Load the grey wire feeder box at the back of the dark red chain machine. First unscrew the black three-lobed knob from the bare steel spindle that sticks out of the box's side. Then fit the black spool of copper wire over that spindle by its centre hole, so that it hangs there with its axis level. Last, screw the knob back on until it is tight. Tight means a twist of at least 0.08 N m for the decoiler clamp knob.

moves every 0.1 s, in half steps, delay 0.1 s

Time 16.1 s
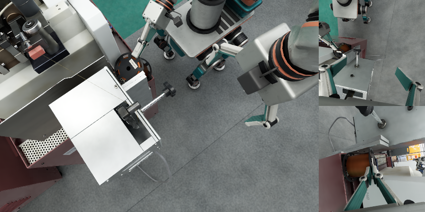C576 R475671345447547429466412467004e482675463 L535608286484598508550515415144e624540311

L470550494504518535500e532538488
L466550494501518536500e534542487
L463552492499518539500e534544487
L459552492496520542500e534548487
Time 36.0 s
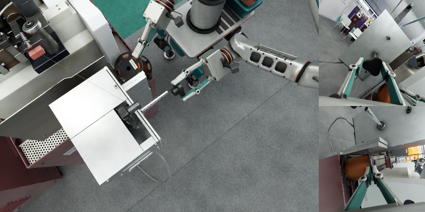C576 R475670344447546428468411467005e481675462 L516670308420500440451443566054e626628300

L582500399
L582500395
L578500400
L568500413
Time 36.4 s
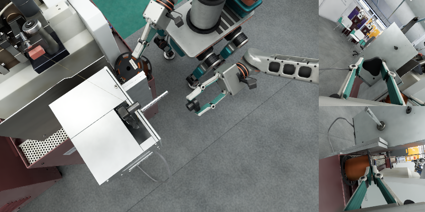C576 R475670343447546428468411467005e481674462 L529670293420500441451443566054e637614301

L551500432
L536500453
L520500473
L510502488
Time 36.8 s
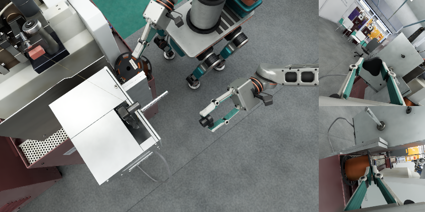C576 R475670343447546428468411467005e481674462 L538669280420500441451443566054e643605303

hold
hold
hold
R504502494498500494500
R506502493500502496500
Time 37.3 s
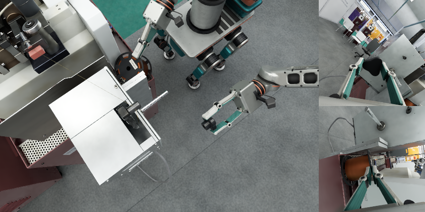C576 R475670343447546428468411467005e481674462 L540670279420500440451443566054e643604303

hold
R507502491501502497500
hold
R509502490501500497500
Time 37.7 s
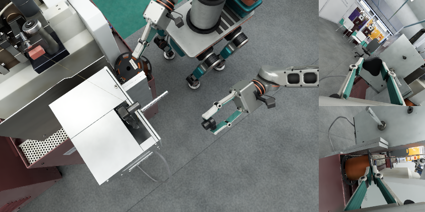C576 R475670343447547429468412465005e482674461 L540670279420500440451444566054e643604303

R508502488
R508502488501500497500
R510502486e501496485
R510502486501500497500e496494484
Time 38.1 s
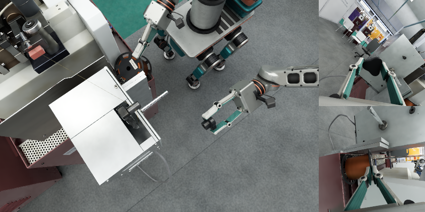C576 R475670343446547431470412463004e483674460 L540670279420500440451444566054e643604303

R512502485501500497500e494492485
R512502485
hold
R512502485
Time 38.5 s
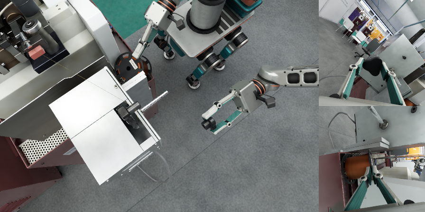C576 R476670343444548432470412462004e482673458 L539669279420500440451444566054e644604303

hold
hold
R512502485499496496500
hold
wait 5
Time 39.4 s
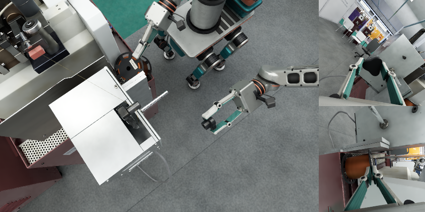C576 R476670343444548433471412462004e483673458 L540669279420500440451444566054e643604303

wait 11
Re486492492
hold
R512502485499498496500
hold
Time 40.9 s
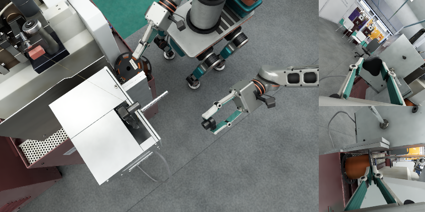C576 R476670343444548433471412462004e482673457 L540670279420500440451444566054e643604303

hold
R512502485
hold
R513502484499498496500e492494490
Re489490487
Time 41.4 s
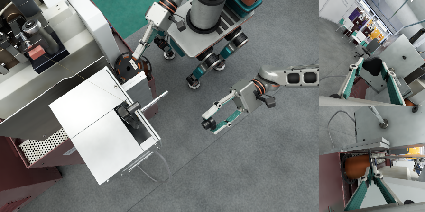C576 R476670343443548434471412462004e482673457 L539669279420500440451444566054e644604303

hold
hold
R512502485
hold
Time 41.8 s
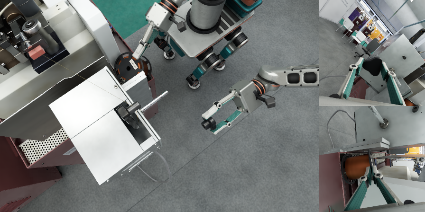C576 R476670343442548434471412462004e481672456 L540669279420500440451444566054e644604303

hold
R512502485499498496500
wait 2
R512502485
hold
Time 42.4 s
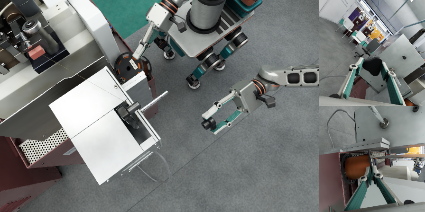C576 R476670343442548435471412462004e481672455 L540669279420500440451444566054e644604303

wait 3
R512502485497498497500e495494491
Re488492490
hold
hold
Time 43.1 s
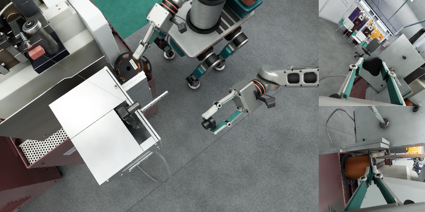C576 R476670342441548435471412462004e481671455 L540670279420500440451444566054e644605303

hold
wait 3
R512502485499498496500
hold
hold
